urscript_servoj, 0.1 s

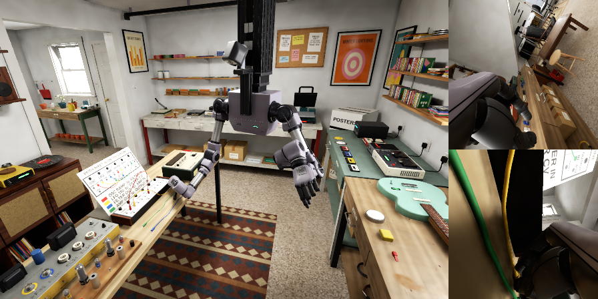R joints 13 4 48 -56 -104 78, 314 -460 834, -72 -33 -62, 15 -94 32, 0, tips 12 37 124, 21 55 125, 5 44 73, -11 40 65, -27 38 59. L joints 10 35 123 -5 -89 15, 487 497 1170, 12 50 -86, -93 -24 -27, 7, tips 15 -31 124, 22 -62 126, 5 -44 74, -11 -40 66, -27 -38 60. Torso joints 724. Base. Camera 1214 646 1678, -74 -55 -38, -58 81 -3
servoj([0.2272, 0.0726, 0.8398, -0.9817, -1.8085, 1.3541]) # right
rq_move(255) # right
set_thumb([0.012, 0.037, 0.124]) # right
set_index([0.021, 0.055, 0.125]) # right
set_middle([0.005, 0.044, 0.073]) # right
set_ring([-0.011, 0.040, 0.065]) # right
set_little([-0.027, 0.038, 0.059]) # right
servoj([0.1807, 0.6026, 2.1414, -0.0932, -1.5546, 0.2532]) # left
rq_move(236) # left
set_thumb([0.015, -0.031, 0.124]) # left
set_index([0.022, -0.062, 0.126]) # left
set_middle([0.005, -0.044, 0.074]) # left
set_ring([-0.011, -0.040, 0.066]) # left
set_little([-0.027, -0.038, 0.060]) # left
set_torso([0.724])
set_base([0.000, 0.000, 0.0000])

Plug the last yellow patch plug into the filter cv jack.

servoj([0.2248, 0.0730, 0.8401, -0.9814, -1.8071, 1.3555]) # right
set_thumb([0.015, 0.045, 0.122]) # right
set_index([0.020, 0.047, 0.123]) # right
set_middle([0.005, 0.044, 0.071]) # right
set_ring([-0.011, 0.040, 0.062]) # right
set_little([-0.027, 0.038, 0.056]) # right
rq_move(238) # left
set_index([0.021, -0.061, 0.125]) # left
set_ring([-0.011, -0.041, 0.066]) # left
set_little([-0.027, -0.038, 0.059]) # left
set_base([0.000, 0.000, -0.0002])
